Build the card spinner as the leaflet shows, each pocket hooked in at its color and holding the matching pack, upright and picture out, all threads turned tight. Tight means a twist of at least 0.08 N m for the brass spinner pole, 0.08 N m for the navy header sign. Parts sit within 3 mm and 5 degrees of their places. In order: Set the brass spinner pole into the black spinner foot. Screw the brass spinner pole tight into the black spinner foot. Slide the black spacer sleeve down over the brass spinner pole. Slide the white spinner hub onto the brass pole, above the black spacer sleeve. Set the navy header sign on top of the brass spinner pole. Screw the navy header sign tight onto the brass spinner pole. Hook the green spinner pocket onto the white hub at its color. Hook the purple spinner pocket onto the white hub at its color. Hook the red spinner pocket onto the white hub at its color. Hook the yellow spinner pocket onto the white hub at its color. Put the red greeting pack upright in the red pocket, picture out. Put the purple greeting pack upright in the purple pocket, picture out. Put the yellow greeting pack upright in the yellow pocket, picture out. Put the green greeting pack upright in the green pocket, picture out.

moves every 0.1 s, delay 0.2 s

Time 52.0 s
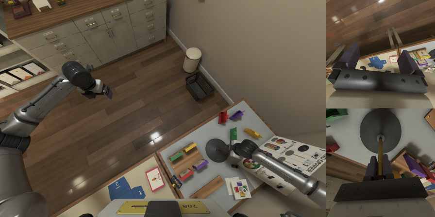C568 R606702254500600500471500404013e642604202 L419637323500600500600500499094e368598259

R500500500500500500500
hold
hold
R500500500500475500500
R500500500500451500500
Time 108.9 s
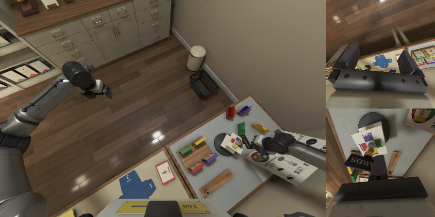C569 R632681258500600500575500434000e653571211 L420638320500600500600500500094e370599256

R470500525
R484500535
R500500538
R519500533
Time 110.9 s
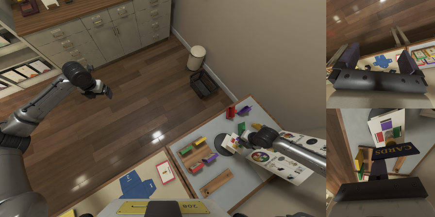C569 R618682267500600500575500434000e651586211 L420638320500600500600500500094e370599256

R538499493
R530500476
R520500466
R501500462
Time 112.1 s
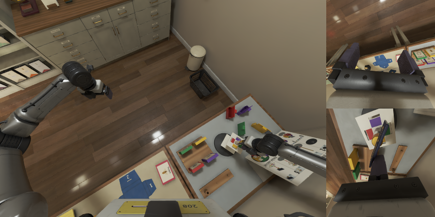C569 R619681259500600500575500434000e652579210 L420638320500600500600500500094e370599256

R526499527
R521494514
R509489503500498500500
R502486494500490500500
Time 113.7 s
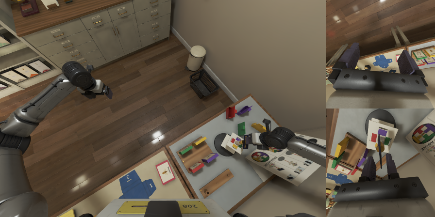C569 R627674264500600500598500480031e653571211 L420638320500600500600500500094e370599256

hold
R500504500500503500500
R500508500500506500500
R499515500500508500500
R500519500500508500497
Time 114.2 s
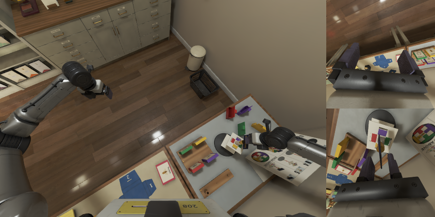C569 R627675264500600500598500479034e653572211 L420638320500600500600500500094e370599256

R500519500
R500514500500502500500
R500507500500501500496
R500503500500500500497
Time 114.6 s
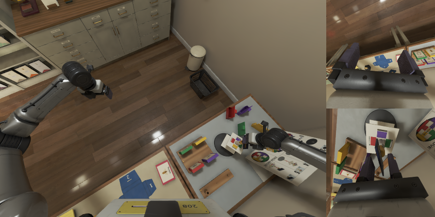C569 R627682264500600500595500470034e652579211 L420638320500600500600500500094e370599256

R500500500500500500500
R500500500500500500497
hold
R500500500500500500497
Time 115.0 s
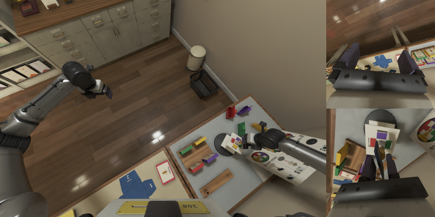C569 R627684264500600500595500469028e652581211 L420638320500600500600500500094e370599256

hold
R500500500500500500497
hold
R500500500500500500497
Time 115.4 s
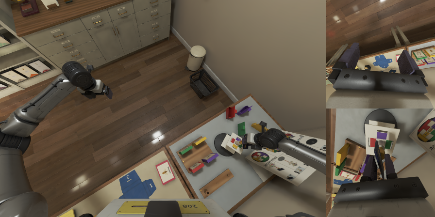C569 R627683264500600500595500469022e652581211 L420638320500600500600500500094e370599256

hold
R500500500500500500497
hold
R500500500500500500497
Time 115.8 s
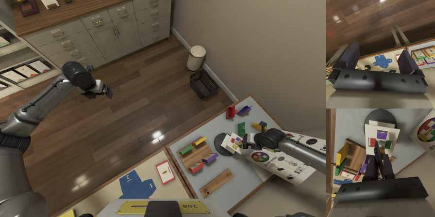C569 R627684264500600500595500469016e652581211 L420638320500600500600500500094e370599256

hold
R500500500500500500497
hold
R500500500500500500497
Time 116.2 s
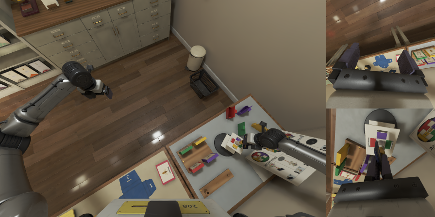C569 R627684264500600500595500469010e652581211 L420638320500600500600500500094e370599256

hold
R500500500500502500500
R500500500500515500508
R500500500500528500500
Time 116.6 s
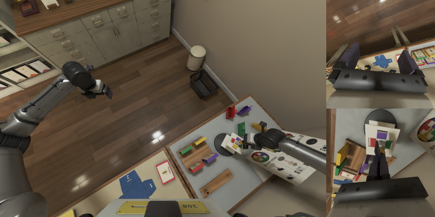C569 R626684264500600500595500469003e652581211 L420638320500600500600500500094e370599256

R500500500500536500500
R500500500500537500500
R500500500500537500500
R500500500500537500500
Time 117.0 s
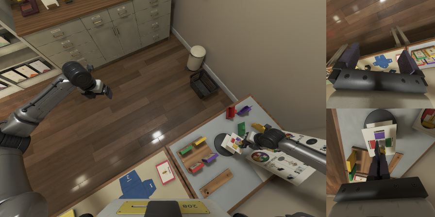C569 R626684264500600500580500440003e652581211 L420638320500600500600500500094e370599256

R500500500500537500500
R500500500500537500500
R500500500500537500500
R500500500500537500500
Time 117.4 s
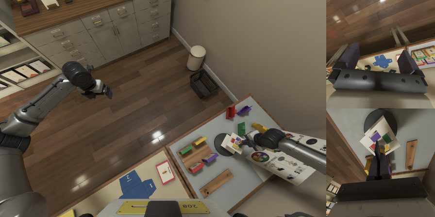C569 R626684264500600500538500407004e652582210 L420638320500600500600500500094e370599256

R500500500500537500500
R500500500500535500500
R500500500500525500508
R501499500500514500508
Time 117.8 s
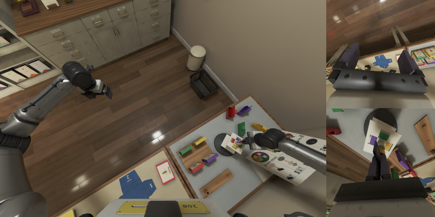C569 R626684264500600500488500401008e652582210 L420638320500600500600500500094e370599256

hold
hold
R501500500500503500508
hold
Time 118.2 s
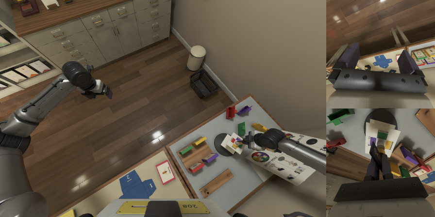C569 R626684264500600500469500405012e652582210 L420638320500600500600500500094e370599256

hold
R500500500500501500519
hold
hold
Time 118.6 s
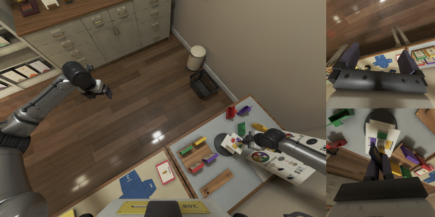C569 R626684264500600500468500405012e652582210 L420638320500600500600500500094e370599256

hold
hold
hold
R500496500
R500492500
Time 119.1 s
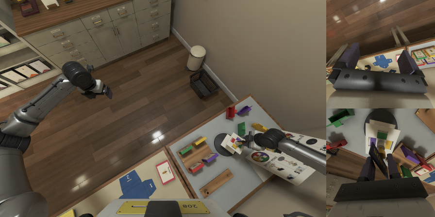C569 R626684264500600500467500406031e652582210 L420638320500600500600500500094e370599256

R501486500
R500482500
R500478500
R500479500
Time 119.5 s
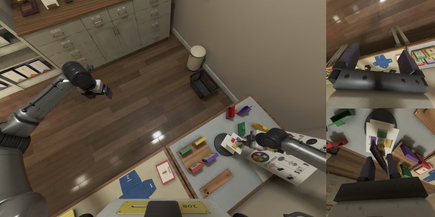C569 R627679264500600500467500406031e652579210 L420638320500600500600500500094e370599256

R500483500
R500489500
hold
hold
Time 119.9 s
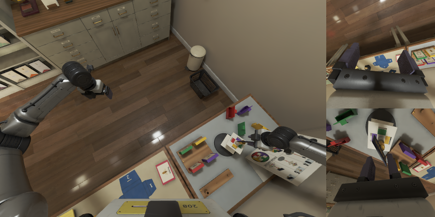C569 R627672264500600500467500405031e653569212 L420638320500600500600500500094e370599256

hold
B501498500
B503493500
B507487500
B512480500
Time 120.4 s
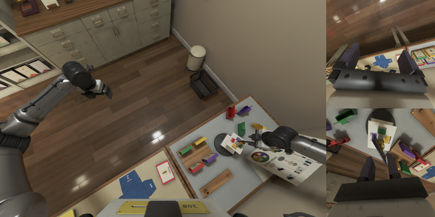C569 R626671264500600500467500406031e653568212 L420638320500600500600500500094e370599256

R501499502 B517473499
R501499501 B520466499
B523459499
B526454499
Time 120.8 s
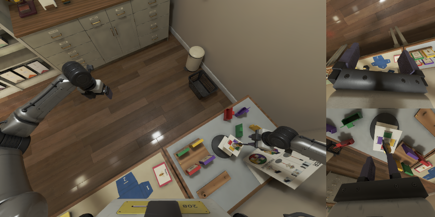C570 R624672266500600500468500405031e651569214 L417639321500600500600500500094e368600257

B530450499
B532446499
B534442499
B536439499
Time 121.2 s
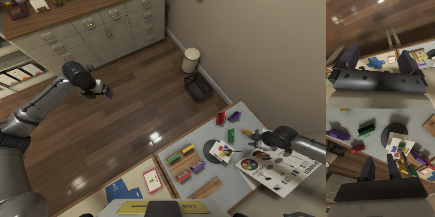C569 R625672263500600500467500406031e651569211 L418639320500600500600500500094e368600256

B537437499
B538436499
B539435499
B538436499
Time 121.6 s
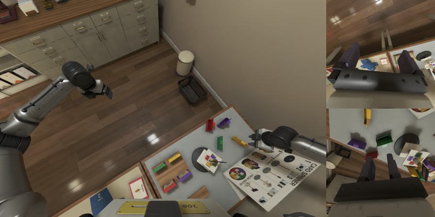C570 R628672264500600500467500406031e655569211 L422639320500600500600500499094e371600256

B537437499
B536439499
B535442499
B533445499
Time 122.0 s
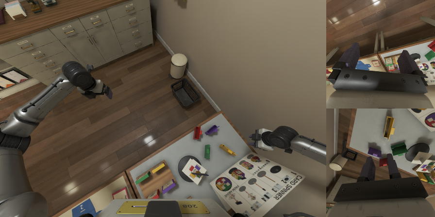C569 R630670271500600500468500405031e657567219 L423637326500600500600500501094e373598261

B530449499
B528454499
B525460499
B520465499
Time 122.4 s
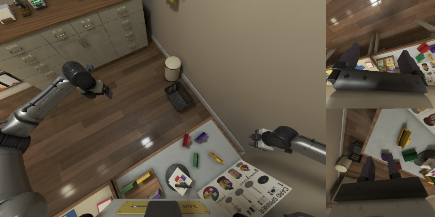C569 R633670270500600500467500406031e659567218 L426637327500600500600500500094e376598263

B516472500
B513479500
B509486500
B505492499
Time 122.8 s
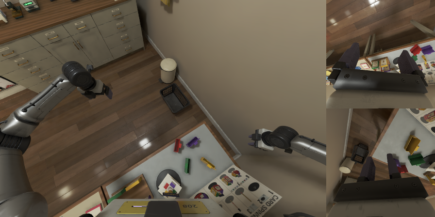C569 R629669269500600500468500405031e656566217 L422637324500600500600500500094e372597260

hold
hold
hold
hold
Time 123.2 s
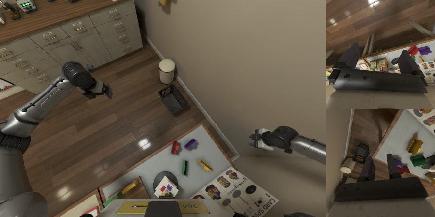C569 R624671267500600500469500405031e652568215 L417638320500600500600500501094e368599255

R499500500500499500500
R496503498500495500500
R490506496500488499500
R481512492500477498500
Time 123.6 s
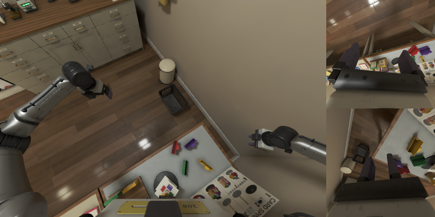C569 R624671267500600500469500405031e652568215 L417638320500600500600500501094e368599255

R473517489500466498500
R466522486500457498500
R461525485500451497500
R458527485501448497500
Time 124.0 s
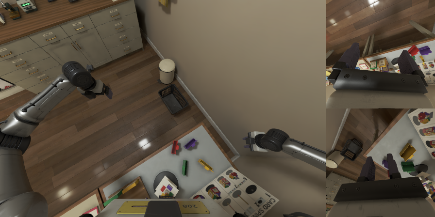C569 R617676264502600500499500400031e652575214 L417638320500600500600500501094e368599255

R458526485502447497500
R458526484503447497500
R458526484503448498500
R457526484503448499500
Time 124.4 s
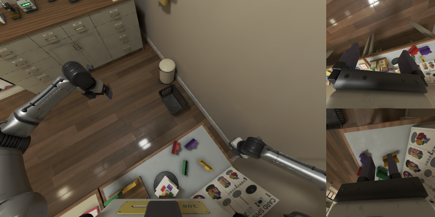C569 R601686258505600504566500425031e648593211 L417638320500600500600500501094e368599255

R458526485503448499500
R458526484503448500500
R457526484503447500500e484528506
R457526484503447501500e483527510
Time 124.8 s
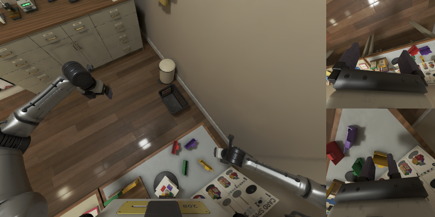C569 R583697251501599512600500490031e642609209 L417638320500600500600500501094e368599255

R456526484503447502500e482527512
R457526482502448502500e481526514
R459525483502450502500
R465523486501457503500
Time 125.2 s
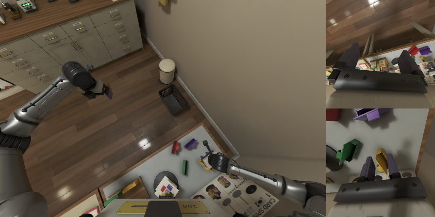C570 R567712239490599513579500562031e637624207 L419642314500600500600500502094e369603249

R472521488501465503500
R482515492500477502500
R490510495500487501500
R496504499500495500500
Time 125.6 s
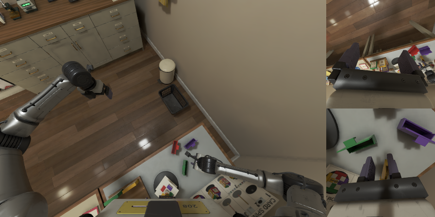C569 R551718238481598506528500596031e627629219 L417638320500600500600500501094e368599255

hold
R500500500
hold
R501501500
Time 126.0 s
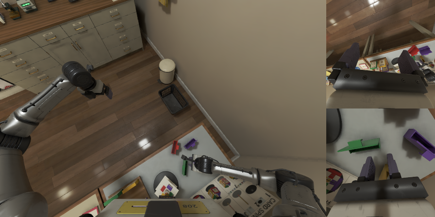C569 R548721237479598503516500599031e625631221 L417638320500600500600500501094e368599255

R499505500
R498510500
R496518499
R495525499
R493528500
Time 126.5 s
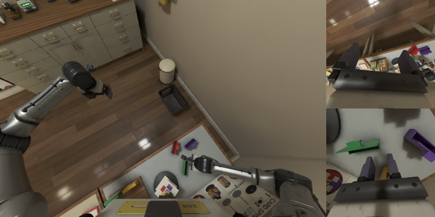C569 R547723237479598503517500599031e623632220 L417638320500600500600500501094e368599255

R494526501
R496519501
R498512501
R499506500
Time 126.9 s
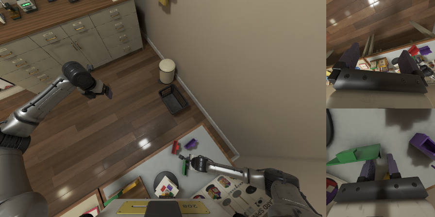C569 R545734237479598503517500599031e617638220 L417638320500600500600500501094e368599255

R500502500
hold
R501499501500500500469
hold
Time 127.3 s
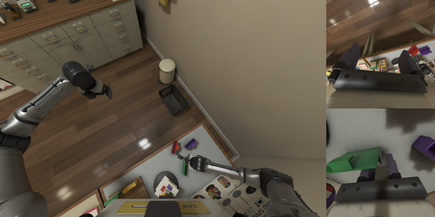C569 R544737237479598503517500599031e615640220 L417638320500600500600500501094e368599255

R500500500
hold
hold
hold
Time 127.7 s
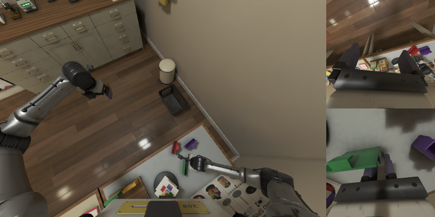C569 R545737237479598503517500599015e615640220 L417638320500600500600500501094e368599255

hold
hold
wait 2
R500496500
R500492499
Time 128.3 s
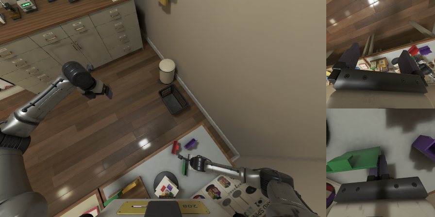C569 R545737237479598503517500599002e615640220 L417638320500600500600500501094e368599255

R502485496500501500500
R503479489500503500500
R504473478500506500500
R505470468500509500500
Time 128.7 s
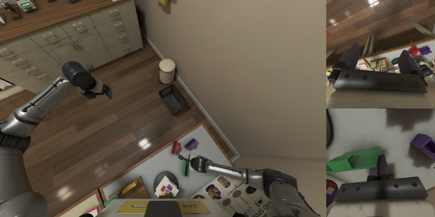C569 R545732236480598504518500598002e617638220 L417638320500600500600500501094e368599255

R505468458500511500500e518485470
R502468452500513500500e515486466
R496471448500515500500e508490462
R490475446500516500500
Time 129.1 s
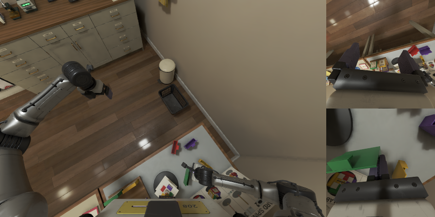C569 R547720222481598507530500595002e624633210 L417638320500600500600500501094e368599255

R483482448500515500500
R478488451500515500500
R475495460500513500500
R476500470500510500500
